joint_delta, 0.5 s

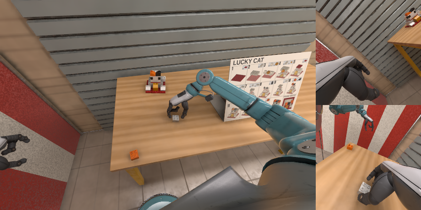R joints 36 53 -25 101 92 -79 -34, 443 -259 37, -26 14 -96, 46 89 0, 29, tips 15 16 124, 15 77 125, 6 43 74. L joints 4 49 8 132 41 -60 18, 495 321 113, 33 -7 -94, -92 19 -34, 32, tips 16 -15 124, 15 -79 126, 6 -44 74. Torso joints 219. Base. Head -25 49. Camera 177 -33 509, 59 -28 -76, -42 -91 0

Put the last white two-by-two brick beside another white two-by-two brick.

R489492494486490513481496t500506500i500495500m500500500 L500500500500500500500499t500500500m500500500 B500500500
